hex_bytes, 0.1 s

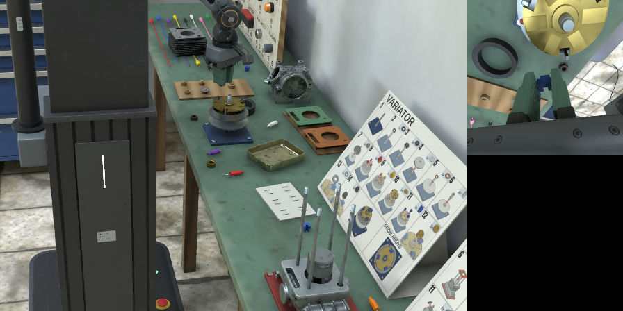R 14 800 1809, -1 100 0, -65 0 -76, 17. Base. Camera 946, 3 50 87, 100 -6 0

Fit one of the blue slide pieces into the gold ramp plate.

84686381B80E808848FFD800800800
